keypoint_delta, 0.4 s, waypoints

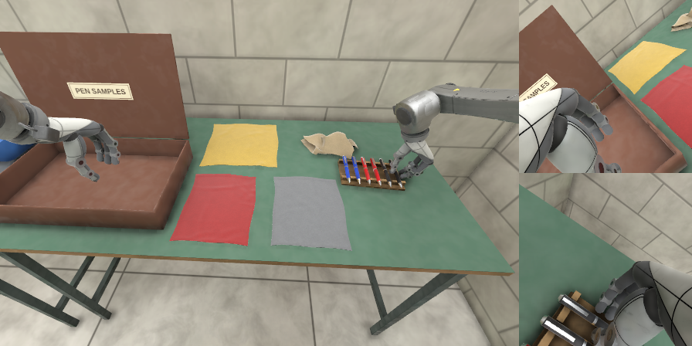R 460 518 555, -26 97 4, 96 26 -14, 20, tips 16 33 134, 26 69 136, 6 69 136, -11 43 71. L -348 341 379, 0 100 0, -14 0 -99, 39, tips 14 -23 134, 25 -78 136, 6 -78 135, -11 -79 131. Base. Camera 1373, 0 69 73, 100 0 0

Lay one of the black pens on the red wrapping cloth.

R500502499505501500496498501t500502500i500497500m500498500r500500500 L500500500500501495500500504t500500500i500499500m500500500r500499500 B500500500
